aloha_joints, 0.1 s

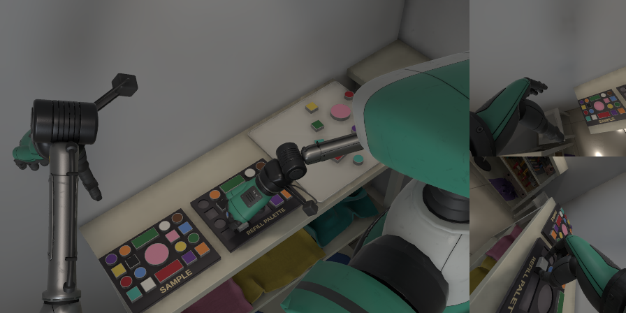R joints 37 39 -63 103 46 -44 -29, 447 -33 34, 33 -6 -94, 21 98 1, 16, tips 15 25 125, 15 67 126, 7 45 62, -10 42 56, -22 42 51. L joints 94 61 -56 107 74 -96 40, 499 262 469, 0 0 -100, -100 0 0, 96, tips 15 12 123, 21 -106 124, 4 -106 125, -13 -107 122, -28 -104 102. Torso joints 302. Base. Camera -58 442 1096, 47 -44 -77, -74 -67 -7
[1.643, 1.058, -0.970, 1.859, 1.288, -1.675, 0.693, 1.00, 0.015, 0.012, 0.123, 0.021, -0.106, 0.124, 0.004, -0.106, 0.125, -0.013, -0.107, 0.122, -0.028, -0.104, 0.102, 0.642, 0.675, -1.107, 1.799, 0.795, -0.771, -0.503, 0.16, 0.015, 0.025, 0.125, 0.015, 0.067, 0.126, 0.007, 0.045, 0.062, -0.010, 0.042, 0.056, -0.022, 0.042, 0.051, 0.302, 0.000, 0.000, 0.000]

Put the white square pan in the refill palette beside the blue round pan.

[1.643, 1.057, -0.970, 1.859, 1.288, -1.675, 0.693, 1.00, 0.015, 0.012, 0.123, 0.021, -0.106, 0.124, 0.004, -0.106, 0.125, -0.013, -0.107, 0.122, -0.028, -0.104, 0.102, 0.650, 0.695, -1.092, 1.834, 0.806, -0.796, -0.486, 0.21, 0.015, 0.022, 0.125, 0.015, 0.070, 0.126, 0.007, 0.044, 0.065, -0.010, 0.041, 0.057, -0.021, 0.041, 0.051, 0.302, 0.000, 0.000, 0.000]
